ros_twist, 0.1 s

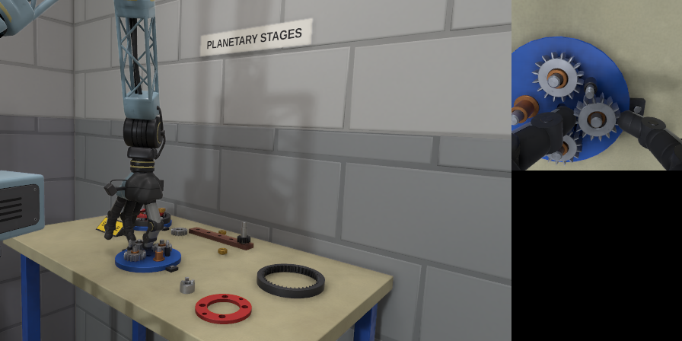R 575 5 49, -1 2 -100, 34 94 1, 42, tips 0 -33 175, 30 95 176, 0 32 177, -30 95 176. Base. Camera -239 -569 348, 94 31 -11, 32 -95 5

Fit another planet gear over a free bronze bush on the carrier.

twist: {linear: {x: 0.001, y: -0.001, z: -0.019}, angular: {x: 0.00, y: 0.00, z: 0.00}}
gripper: {position: 0.027}
thumb: {thumb_x: 0.000, thumb_y: 0.000, thumb_z: 0.000}
index: {index_x: 0.000, index_y: 0.000, index_z: 0.000}
middle: {middle_x: 0.000, middle_y: 0.000, middle_z: 0.000}
ring: {ring_x: 0.000, ring_y: 0.000, ring_z: 0.000}
cmd_vel: {linear: {x: 0.000, y: 0.000}, angular: {z: 0.00}}
